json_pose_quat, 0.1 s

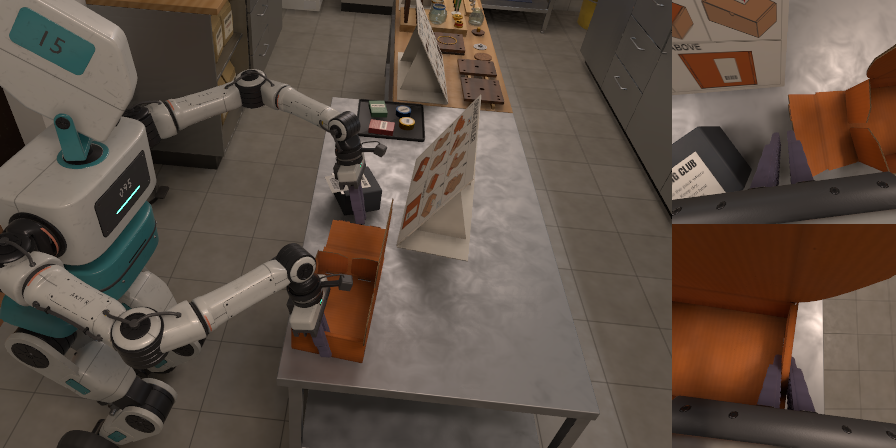R 629 -112 22, 26 0 -96, 1 -100 0, 9. L 624 290 64, 26 -14 -96, 1 -99 15, 13. Base. Camera 760 -807 1023, -13 73 -67, 97 22 5
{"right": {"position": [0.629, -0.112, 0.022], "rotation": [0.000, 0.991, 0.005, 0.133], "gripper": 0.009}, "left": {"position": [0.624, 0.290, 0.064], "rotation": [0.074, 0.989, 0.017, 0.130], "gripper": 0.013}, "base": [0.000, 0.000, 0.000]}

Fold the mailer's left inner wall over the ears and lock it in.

{"right": {"position": [0.629, -0.110, 0.020], "rotation": [-0.003, 0.991, 0.005, 0.131], "gripper": 0.000}, "left": {"position": [0.624, 0.270, 0.097], "rotation": [0.114, 0.985, 0.022, 0.131]}}
